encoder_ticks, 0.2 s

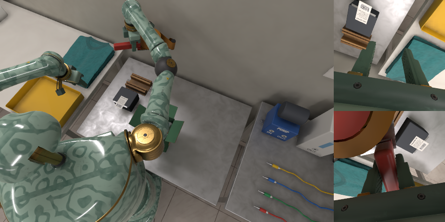R joints 88 34 -58 57 128 -135 -17, 599 -307 1094, -1 15 -99, -100 3 2, 22. L joints 113 14 -101 95 123 -87 73, 476 -11 1086, 16 -12 -98, 54 84 -2, 44. Torso joints 361. Base. Camera -133 -260 1887, 39 -11 -91, -32 -95 -2
3050,2434,1386,2692,3507,508,1852,22,3328,2206,897,3127,3446,1058,2878,44,361,0,0,2048

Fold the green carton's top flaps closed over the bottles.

3060,2426,1382,2700,3521,483,1827,0,3328,2206,897,3128,3446,1059,2879,44,361,0,0,2048
